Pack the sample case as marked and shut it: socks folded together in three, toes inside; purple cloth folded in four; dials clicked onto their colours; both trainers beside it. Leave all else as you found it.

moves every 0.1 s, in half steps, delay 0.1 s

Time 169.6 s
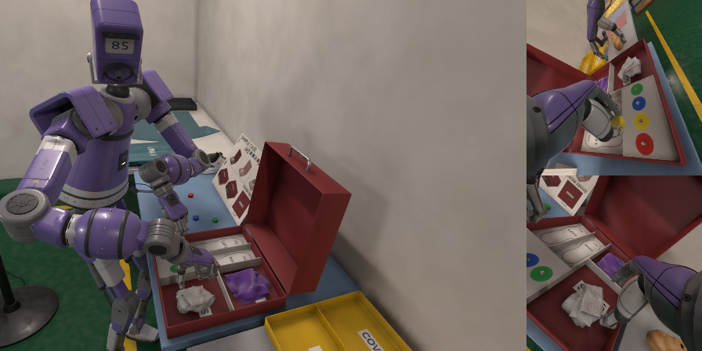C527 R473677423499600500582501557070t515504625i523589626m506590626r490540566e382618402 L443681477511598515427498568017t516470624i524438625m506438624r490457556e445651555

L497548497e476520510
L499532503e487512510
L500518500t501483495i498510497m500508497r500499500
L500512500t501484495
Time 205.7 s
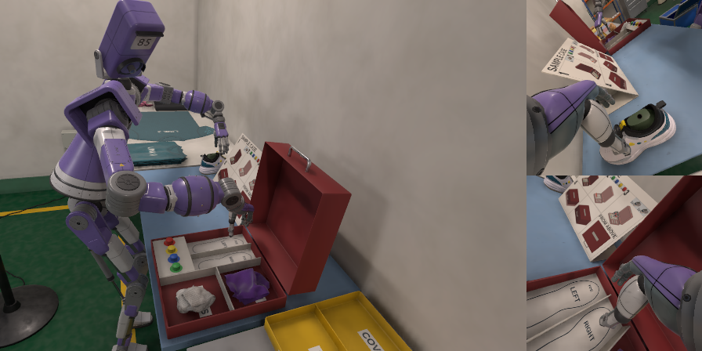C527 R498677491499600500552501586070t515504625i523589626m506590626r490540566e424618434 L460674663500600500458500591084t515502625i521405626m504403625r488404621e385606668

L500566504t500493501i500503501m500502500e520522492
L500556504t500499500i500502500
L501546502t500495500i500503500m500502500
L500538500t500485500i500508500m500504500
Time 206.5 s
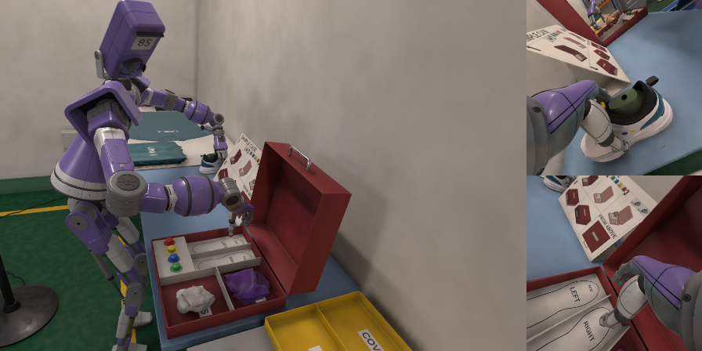C527 R498677491499600500552501586070t515504625i523589626m506590626r490540566e424618434 L460691664500600500458500591078t515499624i521406626m504406625r488405621e390614665

Lt500498500i500501500m500503500r500503500
Lt500494500i500503500m500505500r500505500
Lm500505500r500505500
Lt500495500i500503500m500505500r499505500
Lt500495500i500503500m500505500r499505500
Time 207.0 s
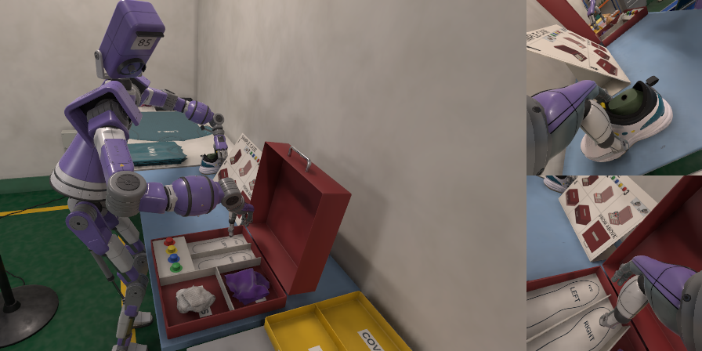C527 R498677491499600500552501586070t515504625i523589626m506590626r490540566e424618434 L460691664500600500458500591070t515495624i521409626m504411625r488411621e390614665

Lt500495500i500503500m500505500r500505500
Lt500495500i500503500m500505500r500505500
Lt500496500i500503500m500505500r500505500
Lt500496500i500503500m500501500r500505500
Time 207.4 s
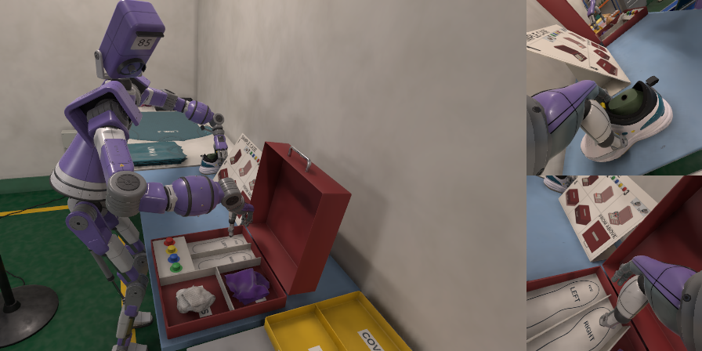C527 R498677491499600500552501586070t515504625i523589626m506590626r490540566e424618434 L460691664500600500458500591059t515489624i521413626m504417626r487417622e390614665

Lt500501500i500503500r501500500
Li500504500r500499500
Li500504500
Li500504500
Li500504500
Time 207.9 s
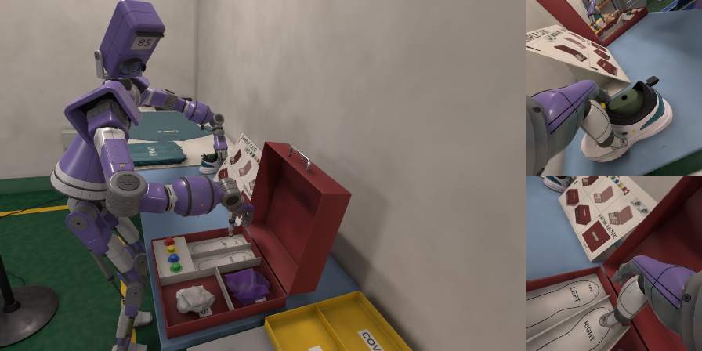C527 R498677491499600500552501586070t515504625i523589626m506590626r490540566e424618434 L460691664500600500459500591058t515490624i521418626m504417626r487417622e390614665

Li500505500
Li500505500
Lt501484499i500508499m500505499r500502500
Lt502468494i500517496m500509498r500504500
Lt503457488i500524494m500513497r500506499
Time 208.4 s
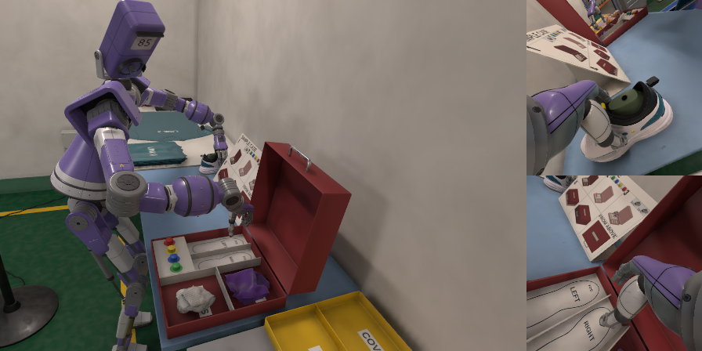C527 R498677491499600500552501586070t515504625i523589626m506590626r490540566e424618434 L460691664500600500458500591053t515488624i521422626m504418625r487417622e390614665

Lr501507499
Lt504459487i499527493m500515497
Lm500515497r500507499
Lr500507499
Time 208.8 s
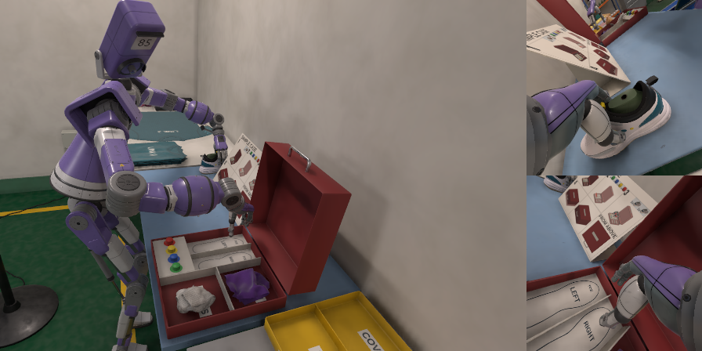C527 R498677491499600500552501586070t515504625i523589626m506590626r490540566e424618434 L460691664500600500459500591043t515482624i521425625m504422625r488421621e390614665

hold
Lr500506500
hold
L500496500
Lr500506499
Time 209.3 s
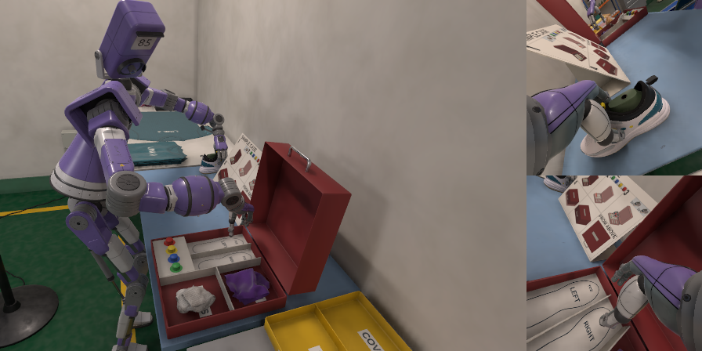C527 R498677491499600500552501586070t515504625i523589626m506590626r490540566e424618434 L460691664500600500459500591038t515479624i521428625m504425625r487425621e390614665

hold
hold
L500470500
L498442496
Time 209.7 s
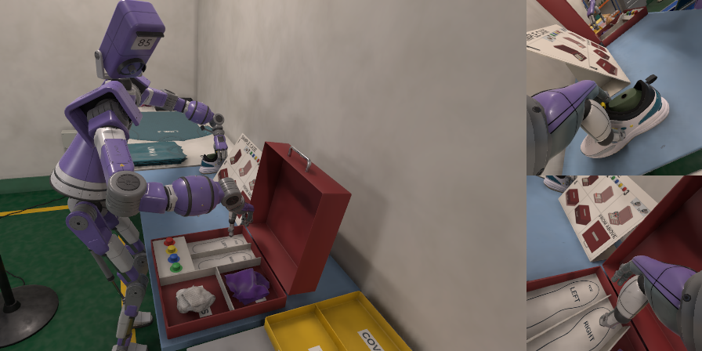C527 R498677491499600500552501586070t515504625i523589626m506590626r490540566e424618434 L459690664500600500459500591037t517479624i521428625m504426625r487426621e390613665

L496420484500496500500
L491412467500490500500t501465487m501508497r501505499
L484412446500480500500
L476418428500472500500
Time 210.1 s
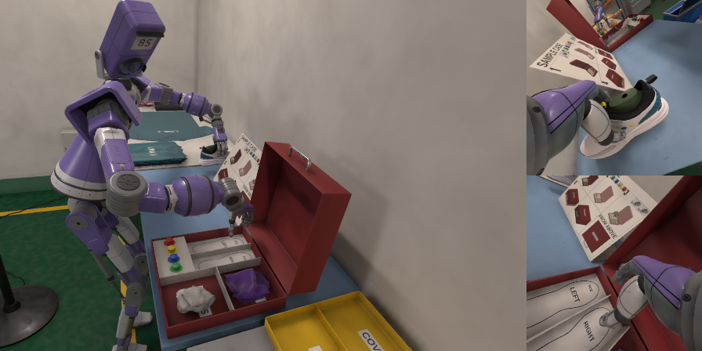C527 R498677491499600500552501586070t515504625i523589626m506590626r490540566e424618434 L458673658500600501452499588037t516479624i521428625m504426624r488426621e380604669

L467432416498470501500
L463438411498468501500
L455450408500466506500
L451462408504466514500
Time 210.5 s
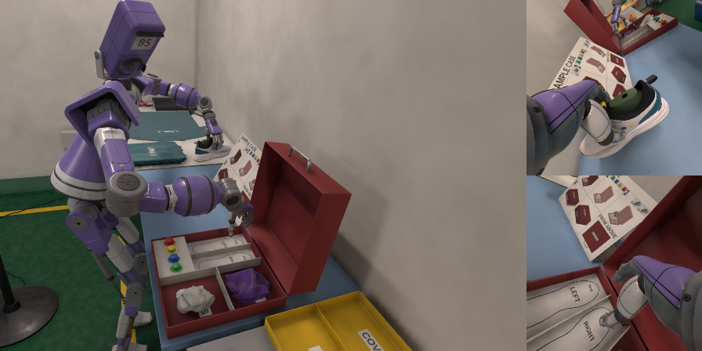C527 R498677491499600500552501586070t515504625i523589626m506590626r490540566e424618434 L450661640498600502433498574037t516479624i521428625m504426624r488426621e366596671

L445474404505468517500
L442482407505468517500
L448488422502472514500
L460490441500478511500t500465488
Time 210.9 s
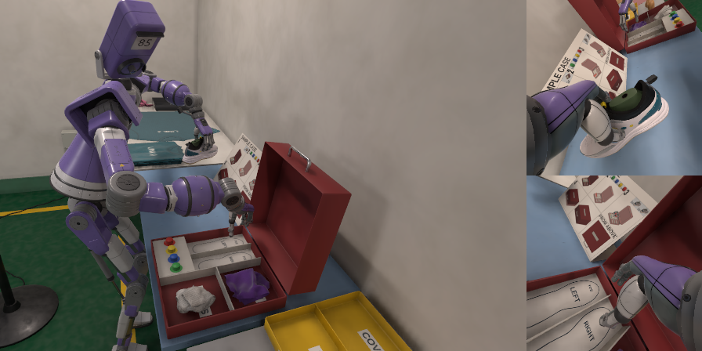C527 R498677491499600500552501586070t515504625i523589626m506590626r490540566e424618434 L439657622487599504419487557037t516479624i521428625m504426624r488426621e363593671

L477494466500488506500
hold
hold
hold
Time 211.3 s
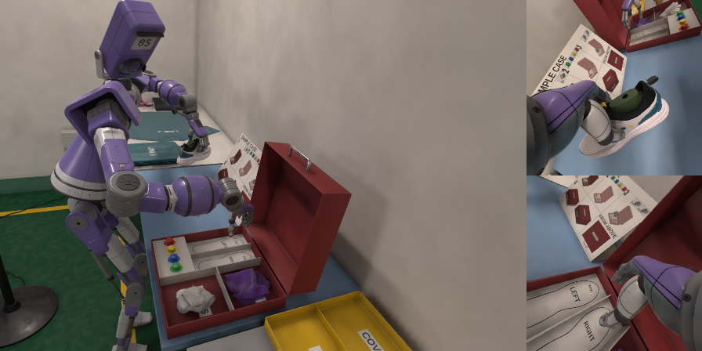C527 R498677491499600500552501586070t515504625i523589626m506590626r490540566e424618434 L436657618484599504417484553037t515479624i521428625m504425624r488425621e363594671

hold
hold
L499498498
hold
hold
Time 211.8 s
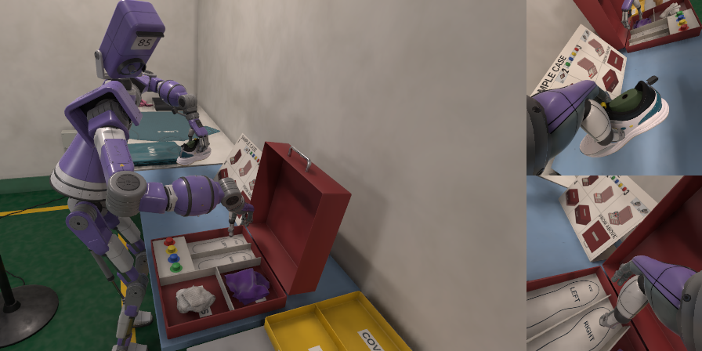C527 R498677491499600500552501586070t515504625i523589626m506590626r490540566e424618434 L435657618484599504417484553037t515479624i521428625m504425624r488425621e363594671

hold
B500499497
B501496489
B503491477
L503496497501500502500 B504486465
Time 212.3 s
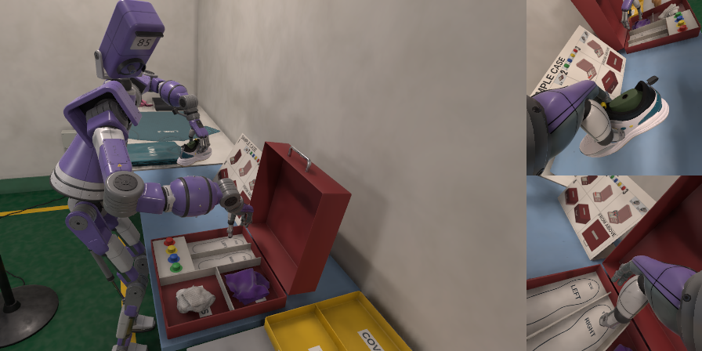C527 R497677486499600499554501584070t515504625i523589626m506590626r490540566e422618431 L438657614484599504418485555037t515479624i521428625m504425624r488425621e368594669

B505481454
B505477444
B506473435
B507471427
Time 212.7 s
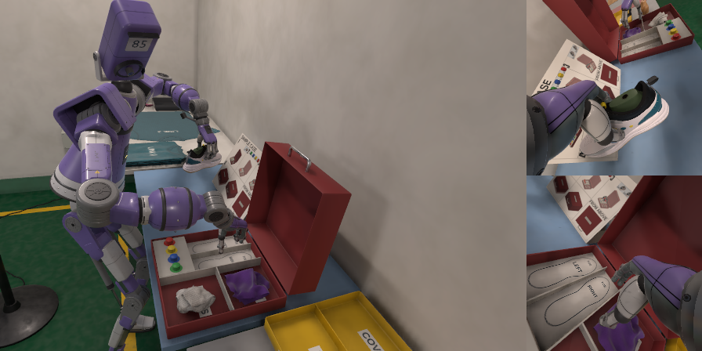C527 R492677462499600500565501576070t515504625i523589626m506590626r490540566e412618421 L450657597484598506426484566037t515479624i521428625m504425624r488425621e384594663

B507469423
L499496498 B507468421
B507468421
B507469422
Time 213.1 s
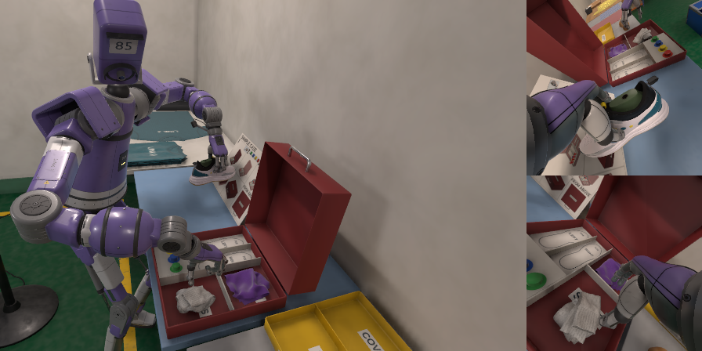C527 R473677420499600500582501558070t515504625i523589626m506590626r490540566e382618398 L467657561486598510445483582037t515479624i521428625m504425624r488425621e422594639

B507469423
B506471429
B506473434
B505477442
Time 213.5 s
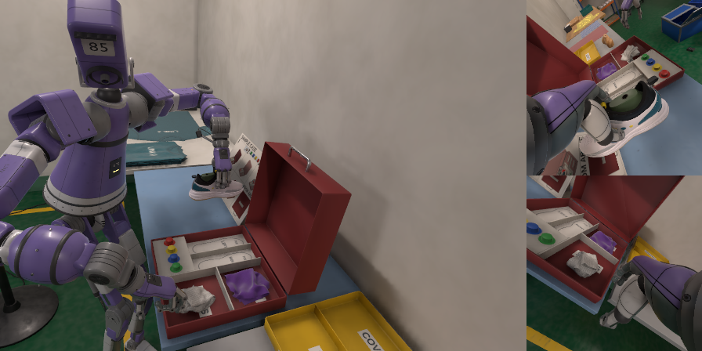C527 R449677389499600500592501539070t515504625i523589626m506590626r490540566e356618387 L473657528489598513464483592037t515479624i521428625m504425624r488425621e446594614

B505481452
B504486464
B503491477
B501496488
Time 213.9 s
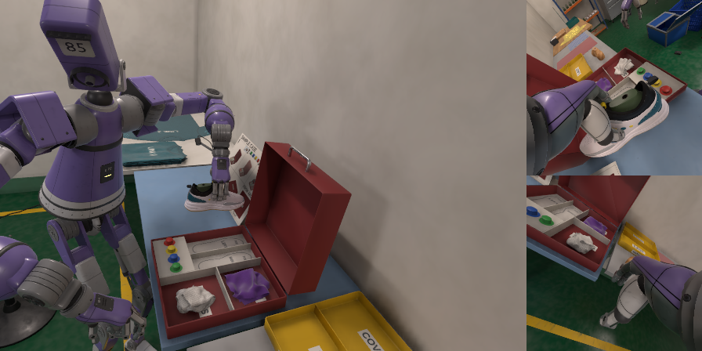C527 R434677375499600500596500528070t515504625i523589626m506590626r490540566e341618383 L473657511490598515474483595037t515479624i521428625m504425624r488425621e456594599

hold
hold
hold
hold
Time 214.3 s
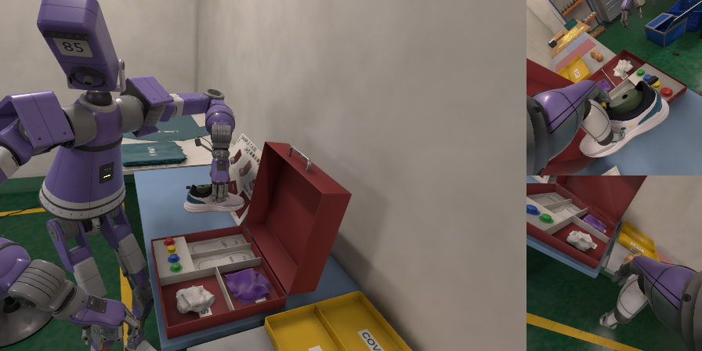C527 R433677375499600500596501528070t515504625i523589626m506590626r490540566e340618383 L473657510490599514475484595037t515479624i521428625m504425624r488425621e457594598

hold
hold
hold
L504510483496494491500
L508526462492490482500
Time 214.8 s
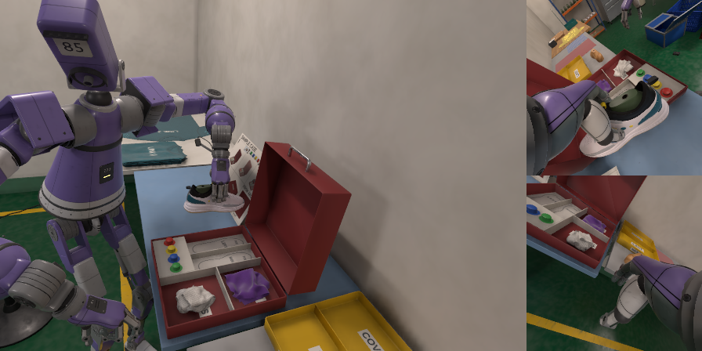C527 R433677374499600500596501528070t515504625i523589626m506590626r490540566e340618383 L473657510491599514474484595037t515479624i521428625m504425624r488425621e457594598

L509538449489486474500
L512544445488484472500
L508556456491488478500
L505566470493492483500
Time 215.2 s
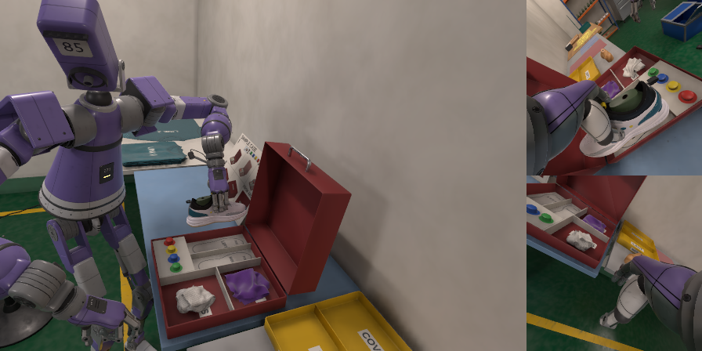C527 R433677374499600500596501528070t515504625i523589626m506590626r490540566e340618383 L476666500507599507463496593037t515479624i521428625m504425624r488425621e463603592

L503562486496496491500
L502552495
L500544500
L498540501
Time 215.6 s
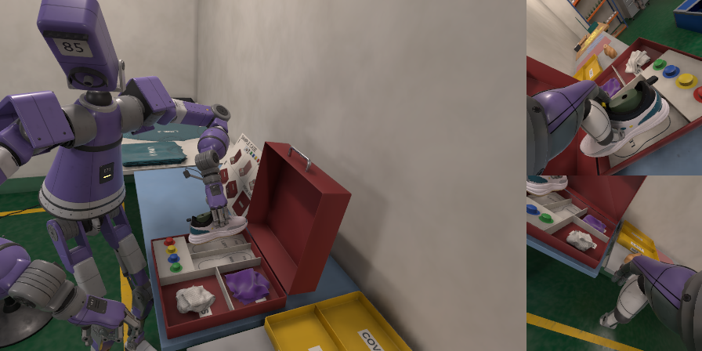C527 R433677374499600500596501528070t515504625i523589626m506590626r490540566e340618383 L477679497512599505461500592037t515479624i521428625m504425624r488425621e463610589

L497530499498500501500
L496522500498500505500
L500518500498500510500
L503518501495500513500
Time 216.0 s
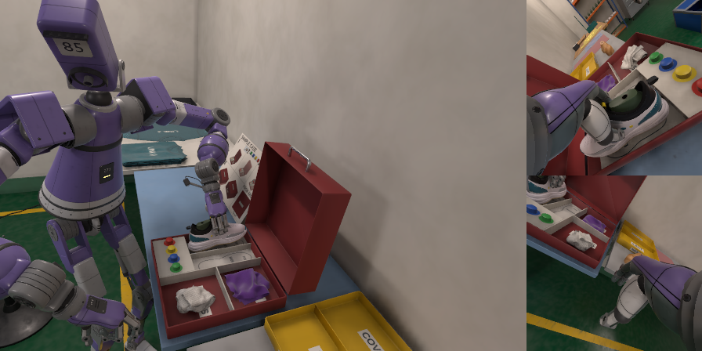C527 R433677374499600500596501528070t515504625i523589626m506590626r490540566e340618383 L477686497510599504461500592037t515479624i521428625m504425624r488425621e463612588

L508516503493500514500
L509514505495500513500
L505506502
L502500499499500503500
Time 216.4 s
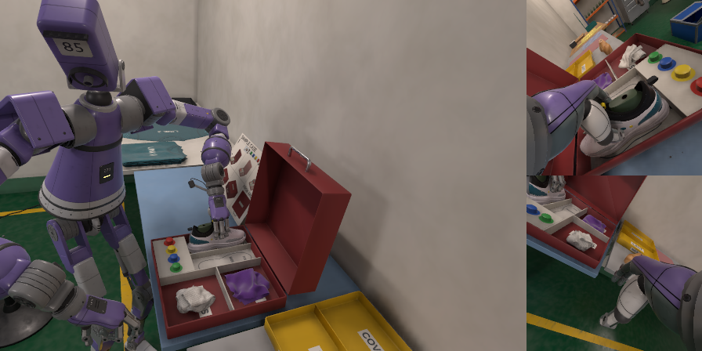C527 R433677374499600500596501528070t515504625i523589626m506590626r490540566e340618383 L478690497501600501461500592037t515479624i521428625m504425624r488425621e463612588

Lt502465487i500521494m500508499r499506499
hold
hold
Rt500505500i500496500m500495500 L498500501t500481496i500511498m500504499r500503499
Rt500510500i500490500m500489500 Lt499500500i499500500m500500499r501500500
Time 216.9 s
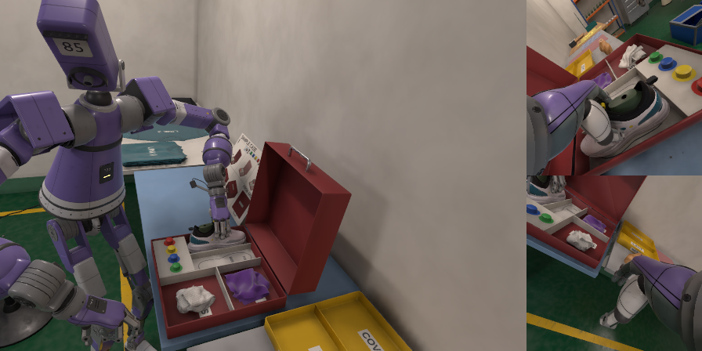C527 R433677374499600500596501528070t515504625i523589626m506589626r490540566e340618383 L478690497500600500461500592038t515479624i521428625m504425625r487425621e463612588

Rt500511500i500489500m500488500 L500498500t500501500i500499500m500499500r501499500
R503498503t500510500i500489500m500488500 L500498500t500501500i500499500m500499500r500498500
R516486517500500496500t500510500i500489500m500494500 L500496500i500498500m500498500r500498500
R532470534503498492500t500509500i500494500m500494500 L500490500t500500499i500498500m500497500r500497500
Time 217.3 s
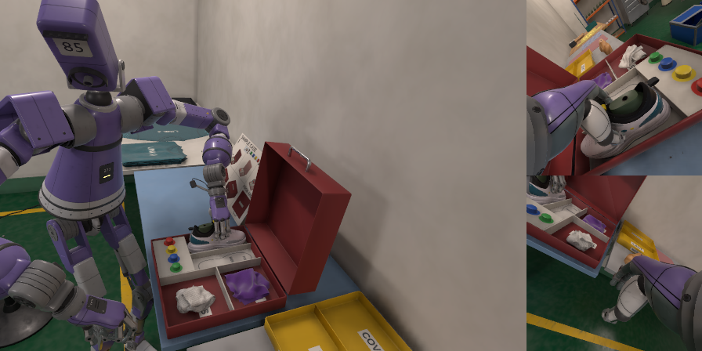C527 R433677375499600500596501528043t515517625i523575626m506575626r490540566e341619383 L478690497500600500461500592044t515483624i521425625m504423625r487423621e463612588

R548454552504498488500t500500499m500497499 L500466500t500508500i500492500m500491500r500492500
R559444564505498485500t500507498i500494499m500492498r500500498 L500442500t500514500i500485500m500487500r500488500
R564440571505498485500t500499500i500498500m500499500r500500499 L501422502t500519499i500481499m500484500r500484500
R565440573505498485500t500507499i500496499m500497499r500500499 L502414506500498500500t500516500i500484500m500483500r500486500
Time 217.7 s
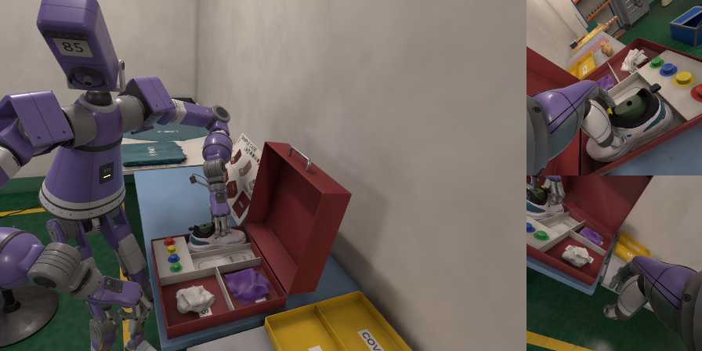C527 R444667386508600503595491529029t515524623i523568625m506568625r490540565e346621383 L478681497500600500461500592067t515494624i521413626m504411625r487412622e463607591

R564442571504498483500t500499501i500502500m500502501r500500501 L509412522498492501500t500514499i500489500m500485500r500488500
R564442571506498482500t500500501 L517414541499482503500t500509499i500494500r500492500
R565440573506498484500 L525416559500474504500i500495499r500493500
R564442571506498484500 L529422568498470505500r500495500
